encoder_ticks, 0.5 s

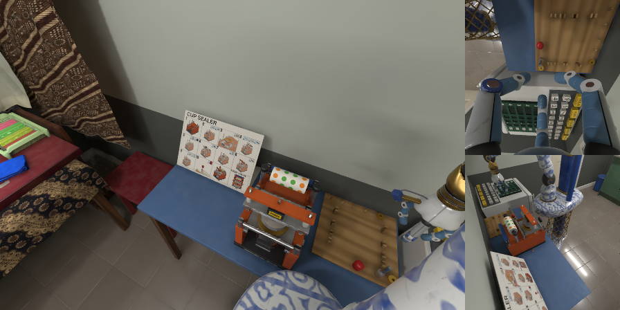R joints 25 13 -8 111 -1 58 6, 390 -219 1057, -4 -3 -100, 79 -61 -2, 45, tips 0 -31 147, 26 16 146, -26 15 146. Torso joints 578. Base. Camera 16 176 1603, 66 21 -72, 31 -95 0
2336,2199,1962,3306,2037,2702,2111,45,0,-31,147,26,16,146,-26,15,146,578,0,0,2048

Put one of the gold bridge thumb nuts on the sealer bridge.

2416,2324,1915,3338,2081,2526,2097,46,0,-31,147,27,16,146,-27,15,147,578,0,0,2048
